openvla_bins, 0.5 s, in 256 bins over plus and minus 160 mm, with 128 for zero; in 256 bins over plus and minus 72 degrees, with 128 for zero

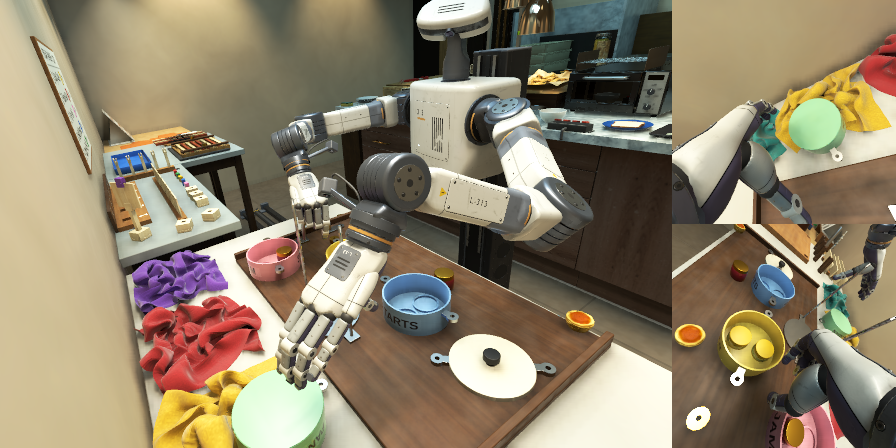R -39 12 860, 10 89 44, 38 37 -85, 29, tips 15 16 124, 15 77 125, 7 43 74, -10 40 66, -21 39 59. L -4 153 474, 6 89 45, 71 -35 61, 96, tips 13 32 112, 21 -125 111, 4 -125 113, -13 -124 110, -29 -119 90. Base. Camera 488, -10 -90 -43

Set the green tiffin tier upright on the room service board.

128 128 128 128 128 128 78 128 128 128 128 128 128 128 128 128 128 128 128 128 128 128 72 175 136 128 128 128 255 129 128 128 128 128 128 128 128 128 128 128 128 128 128 128 128 128 128
